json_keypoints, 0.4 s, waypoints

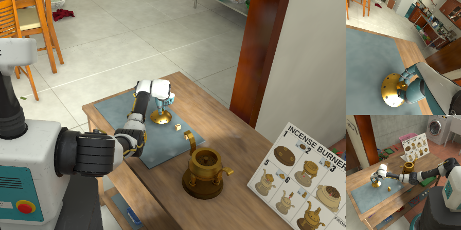R 681 -311 59, -1 0 -100, 99 -11 -1, 18, tips 15 29 124, 24 62 126, 6 63 125, -10 40 63, -21 39 56. Base. Camera -588 -384 1088, 77 1 -64, 5 -100 5
{"arm": {"points": [682.4, -311.1, 178.9, 662.4, -309.3, 59.1, 700.4, -313.5, 58.7], "thumb": [15.2, 29.1, 124.2], "index": [23.6, 62.0, 125.5], "middle": [6.0, 62.8, 125.3], "ring": [-9.6, 40.0, 63.1], "little": [-20.8, 39.5, 56.3]}, "base": [0.0, 0.0, 0.000]}

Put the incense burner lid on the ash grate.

{"arm": {"points": [671.2, -345.4, 229.9, 661.4, -342.0, 109.8, 684.6, -345.4, 110.1], "thumb": [17.1, 50.4, 117.4], "index": [21.7, 51.3, 122.0], "middle": [5.4, 53.1, 121.5], "ring": [-9.6, 40.1, 59.1], "little": [-20.7, 40.1, 53.0]}, "base": [0.0, -0.1, 0.000]}
